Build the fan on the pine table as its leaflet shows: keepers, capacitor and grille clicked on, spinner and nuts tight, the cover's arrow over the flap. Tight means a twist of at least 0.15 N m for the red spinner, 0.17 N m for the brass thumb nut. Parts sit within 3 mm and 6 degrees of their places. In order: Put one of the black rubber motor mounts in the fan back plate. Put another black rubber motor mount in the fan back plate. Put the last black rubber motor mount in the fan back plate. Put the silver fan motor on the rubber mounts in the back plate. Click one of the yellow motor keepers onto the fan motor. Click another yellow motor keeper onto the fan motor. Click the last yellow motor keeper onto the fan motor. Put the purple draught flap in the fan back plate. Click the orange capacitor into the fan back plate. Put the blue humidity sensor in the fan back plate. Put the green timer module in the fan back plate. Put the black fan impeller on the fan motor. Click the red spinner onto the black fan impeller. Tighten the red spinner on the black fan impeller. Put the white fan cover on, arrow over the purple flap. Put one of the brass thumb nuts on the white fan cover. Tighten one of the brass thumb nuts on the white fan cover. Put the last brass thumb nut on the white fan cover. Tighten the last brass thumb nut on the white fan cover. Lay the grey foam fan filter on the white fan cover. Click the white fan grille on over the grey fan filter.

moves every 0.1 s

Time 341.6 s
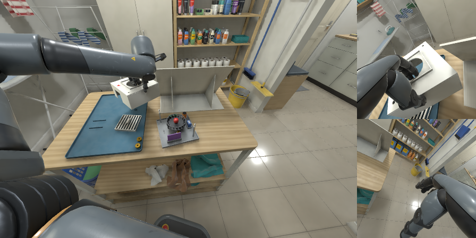C546 R623537282500600500525500597096t517487622i529606623m506607625r482607621e628560209 L455580382497600504575505434044t516483623i526423625m506423625r486457556e408517300 E515545

L530497487500481500500e531490517
L531497486500481501500
L532496486500482501500
L533496486501482500500
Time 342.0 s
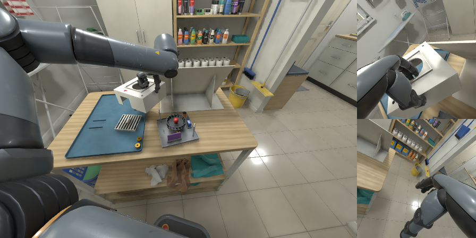C546 R623537282500600500525500597096t517487622i529606623m506607625r482607621e628560210 L469578377496600504591505458044t516483623i526423625m506423625r486457556e421514307 E515545

L533497486501482500500
L534498485500482501500e540494511
L536498484500482501500e546488506
L538497484500482500500e549485501
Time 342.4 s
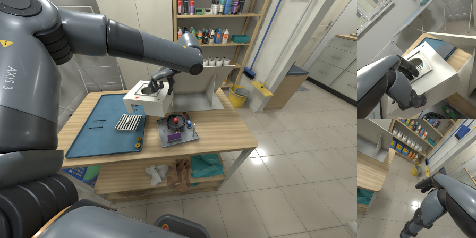C546 R623536282500600500525500597096t517487622i529606623m506607625r482607621e628559209 L484578370495600504599505485044t516483623i526423625m506423625r486457556e438511312 E515545

L539496483500482500500e552485497
L540497482500482501500e555488494
L540498482501482501500e556492490
L540499483501483501500e555497488
